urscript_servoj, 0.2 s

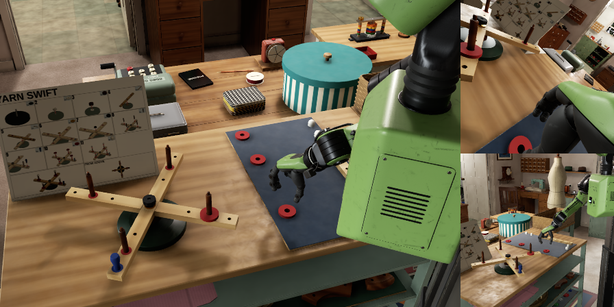R joints -45 56 133 -60 76, 295 -334 87, 3 3 -100, 90 -43 2, 53, tips 15 13 124, 23 81 125, 7 81 125, -10 40 66. Torso joints 844. Base. Camera 101 628 947, 27 -75 -60, -94 -35 1
servoj([-0.7773, 0.9727, 2.3249, -1.0463, 1.3341])
rq_move(113)
set_thumb([0.015, 0.013, 0.124])
set_index([0.023, 0.081, 0.125])
set_middle([0.007, 0.081, 0.125])
set_ring([-0.010, 0.040, 0.066])
set_torso([0.844])
set_base([0.000, 0.000, 0.0000])

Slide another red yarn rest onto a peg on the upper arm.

servoj([-0.7433, 0.8417, 2.2223, -0.9701, 1.1467])
rq_move(114)
set_index([0.023, 0.081, 0.126])
set_middle([0.007, 0.080, 0.125])
set_base([0.000, 0.000, -0.0002])
